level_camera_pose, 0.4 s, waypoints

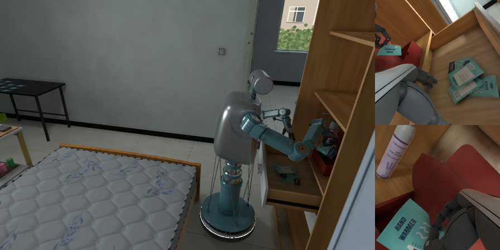R 956 813 1371, 13 99 2, 99 -13 8, 0, tips 19 31 106, 20 46 106, 6 45 63. L 792 917 1645, 0 100 0, -26 0 97, 96, tips 15 12 123, 21 -106 124, 4 -106 125. Base. Camera 1118, 1 44 90, 100 -1 0
R739703593513599502599487508000t500500500i500500500m500500500 L698729661500600500474500597096t500500500i500500500m500500500 B500500500

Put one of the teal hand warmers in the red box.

R746722591508600499599492493000t499501499i500498498m500500501
